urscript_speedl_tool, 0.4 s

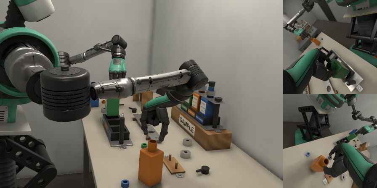R 57 332 760, 0 100 -1, -73 1 69, 28, tips 15 18 124, 15 76 125, 6 44 74, -10 40 66, -22 39 59. L -108 318 1209, 0 100 0, -2 0 100, 11, tips 16 -29 124, 15 -66 125, 6 -45 63, -10 -43 56, -22 -41 51. Base. Camera 1293, 2 27 96, 100 -6 0

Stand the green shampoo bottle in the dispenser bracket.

speedl(in_tool([0.000, 0.000, 0.000, 0.00, 0.00, 0.00]), a=5) # right
rq_move(182) # right
set_thumb([0.000, 0.000, 0.000]) # right
set_index([0.000, 0.000, 0.000]) # right
set_middle([0.000, 0.000, 0.000]) # right
set_ring([0.000, 0.000, 0.000]) # right
set_little([0.000, 0.000, 0.000]) # right
speedl(in_tool([0.000, 0.001, 0.013, 0.03, 0.01, 0.03]), a=5) # left
rq_move(255) # left
set_thumb([0.000, 0.000, 0.000]) # left
set_index([0.000, 0.000, 0.000]) # left
set_middle([0.000, 0.000, 0.000]) # left
set_ring([0.000, 0.000, 0.000]) # left
set_little([0.000, 0.000, 0.000]) # left
set_base([0.000, 0.000, 0.000])
